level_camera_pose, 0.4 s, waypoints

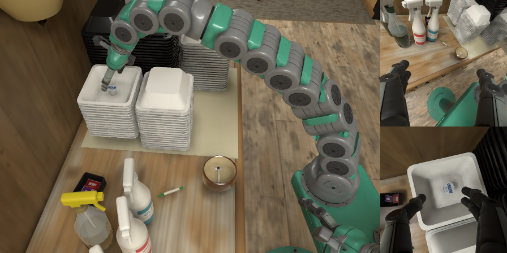R -252 639 753, -40 90 19, 30 -7 95, 70, tips 0 -44 148, 12 43 149, -12 43 150. L 185 573 216, -50 69 53, 55 -22 81, 126, tips 0 75 145, 12 -74 147, -12 -74 147. Camera 911, 0 76 65, 100 0 0
R437660438460590519530493595070t500500500i500500500m500500500 L546643304450569553555478581126t500500500i500500500m500500500

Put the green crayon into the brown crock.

R437660438460590519530493595126t500468497i500530497m500531497
